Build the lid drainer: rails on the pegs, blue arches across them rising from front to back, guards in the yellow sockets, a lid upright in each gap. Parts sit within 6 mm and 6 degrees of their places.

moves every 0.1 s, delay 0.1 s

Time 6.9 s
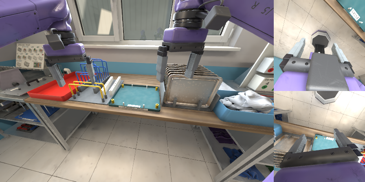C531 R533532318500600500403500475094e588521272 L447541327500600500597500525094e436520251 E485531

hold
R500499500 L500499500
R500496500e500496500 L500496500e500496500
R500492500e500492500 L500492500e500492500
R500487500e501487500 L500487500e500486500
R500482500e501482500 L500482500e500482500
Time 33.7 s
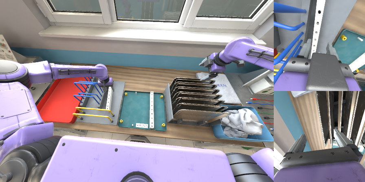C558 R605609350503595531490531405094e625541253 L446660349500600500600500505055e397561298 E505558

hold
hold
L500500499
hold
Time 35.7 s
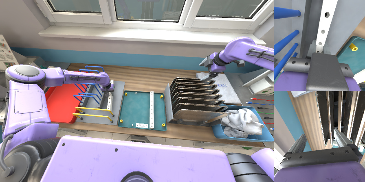C558 R605609350503595531490531405094e625541253 L445678349500600500600500505023e401568302 E505558

L500494500
L500483500500500500500
L502471500e492487493
L506462499
L517461498
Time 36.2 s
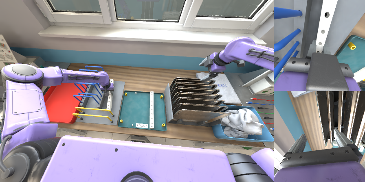C558 R605609349503595531490531405094e625541253 L445672349500600500600500505023e399565300 E505558

R500500499 L531466497
L547477495e522487512
L558487494e534492519
L565494488e540495521
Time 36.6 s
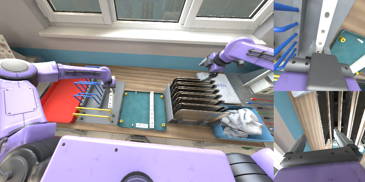C558 R605609350503595531490531405094e625541253 L455663348500600500600500505023e404560303 E505558

L566497482500501500500e543495520
L563498472500503500500e540494516
L558497463500506500500e535493512
L553496456500507499500e532492509
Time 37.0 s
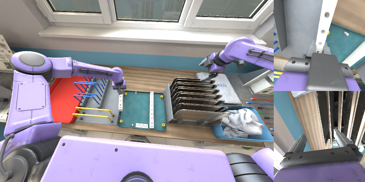C558 R605609349503595531490531405094e625541253 L476662342499600500600501503023e417558309 E505558

L548496450500508499500e531492507
L543497450500507499500
L536499455500507500500
L527505465500505500500
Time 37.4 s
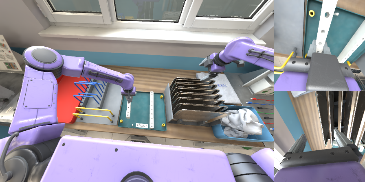C558 R605609349503595531490531405094e625541253 L491661327500600500600500495023e427555311 E505558

L517513477
L509519488e512514505
L504519494e507514504
L501515498
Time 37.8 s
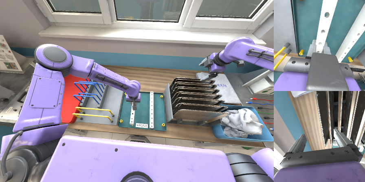C558 R605609349503595531490531405094e625541253 L497665320500600500600500492023e432558312 E505558

L500509500
L500505500
L500502500500501500500
hold
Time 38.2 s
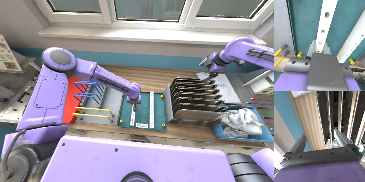C558 R605609349503595531490531405094e625541253 L497669319500600500600500492023e433559313 E505558

hold
hold
L500501499
L500503499
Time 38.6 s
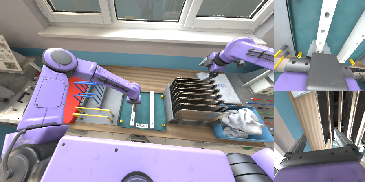C558 R605609349503595531490531405094e625541253 L497669319500600500600500491023e433560313 E505558

L500505499
L500507500
L500509500
L499510500
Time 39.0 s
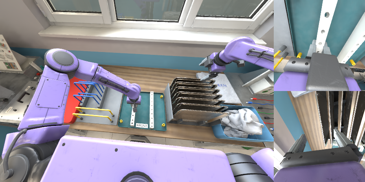C558 R605609349503595531490531405094e625541253 L497671319500600500600500491023e434561313 E505558

hold
hold
hold
hold
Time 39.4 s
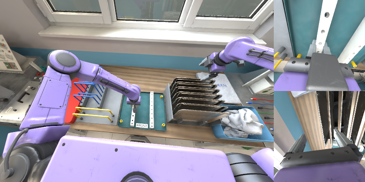C558 R605609349503595531490531405094e625541253 L497673319500600500600500491023e434562313 E505558

L500507500500501500500
L500514500
L500517500
L500514500500500500520
hold
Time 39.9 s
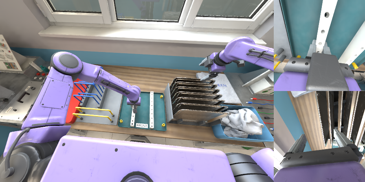C558 R605609349503595531490531405094e625541253 L497677319500600500600500491024e436565314 E505558

hold
hold
L500499500e497502500
L500488500e494495499
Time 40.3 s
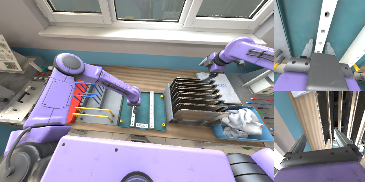C558 R605609350503595531490531405094e625541253 L497678319500600500600500491043e436566314 E505558

L500474500e490484497
L500455500e486471494
L500441499e483463491
L499431499e481457487
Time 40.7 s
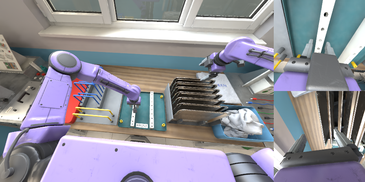C558 R605609349503595531490531405094e625541253 L497670319500600500600500491043e432559312 E505558

L498428500500501500486e479457484
L493435504500502500500e476464483
L486445508499505500500e473475484
L478460513499511500500e469487486
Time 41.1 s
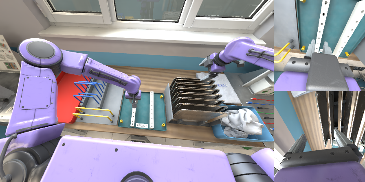C558 R605609350503595531490531405094e625541253 L496648320500600501599500490029e425547308 E505558

L470472517499517501500e465496487
L463480521500522501500e461503487
L457483525500524501500e459507485
L454484527500525500500e458509483
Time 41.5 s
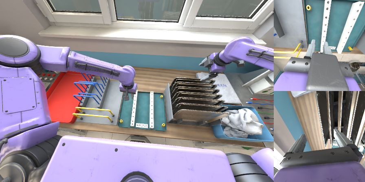C558 R605609349503595531490531405094e625541253 L487638326500600500596500472029e413546303 E505558

L452484528500525500500e460510482
L452484528500526500500e463512482
L451485529500526501500
L452485529500526501500
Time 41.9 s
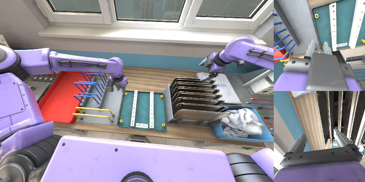C558 R605609350503595531490531405094e625541253 L472633335501600500584499446029e400550297 E505558

L452485528500526501500
L452484528500526500500
L452484528500526500500e479512485
L452484528500526500500e482512487
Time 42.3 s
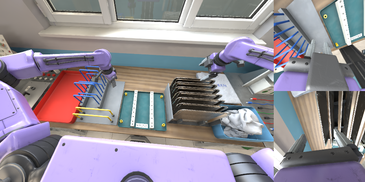C558 R605609349503595531490531405094e625541253 L456628344501600500566499425029e392553292 E505558

L452485528500526501500e485511489
L452485529501526501500e488508490
L452485529501526501500e491508493
L452484529500525501500
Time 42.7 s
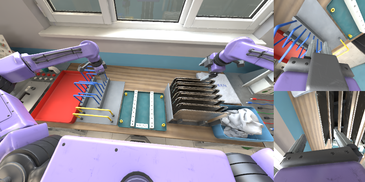C558 R605609349503595531490531405094e625541253 L441624353500600500542500409029e388556288 E505558

L451484528500525501500
L452484528500526500500
L452485527500526500500
L458486525500524500500
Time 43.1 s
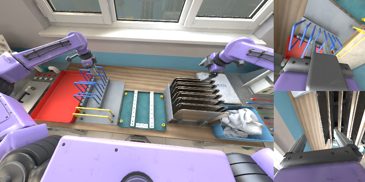C558 R605609349503595531490531405094e625541253 L426619362500600500515500401029e387558288 E505558

L465489521501520500500
L475495515501514501500
L483501510501509501500
hold
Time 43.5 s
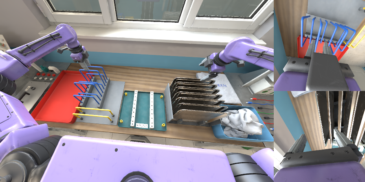C558 R605609349503595531490531405094e625541253 L415616368500600500493500400029e388558289 E505558

L496503502
hold
hold
L500500500
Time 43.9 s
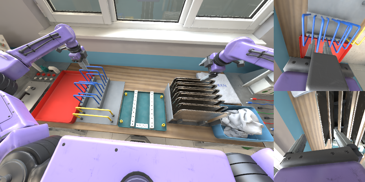C558 R605609349503595531490531405094e625541253 L413616369500600500491500400029e388559289 E505558

hold
L500506500
L500517500e499509502
L500527500
L500531500
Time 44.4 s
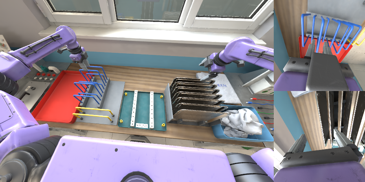C558 R605609350503595531490531405094e625541253 L413620370500600500491500400029e388560290 E505558

L499528500500500500490
L500519500
L500510500
hold
